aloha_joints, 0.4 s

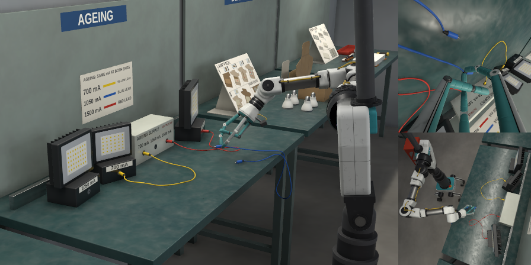R joints 79 102 -81 114 115 -44 -38, 528 -490 63, 54 42 -73, 58 45 68, 34, tips 0 53 154, 8 2 199, -8 2 199. Torso joints 256. Base. Camera 127 1679 811, 22 -93 -30, -97 -23 1
[1.383, 1.780, -1.409, 1.982, 2.004, -0.770, -0.665, 0.19, 0.000, 0.053, 0.154, 0.008, 0.002, 0.199, -0.008, 0.002, 0.199, 0.256, 0.000, 0.000, 0.000]

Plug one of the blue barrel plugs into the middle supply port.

[1.266, 1.663, -1.388, 2.124, 1.238, -0.611, 0.326, 0.25, 0.000, 0.052, 0.154, -0.016, -0.003, 0.189, 0.017, -0.002, 0.189, 0.256, 0.000, 0.000, 0.000]
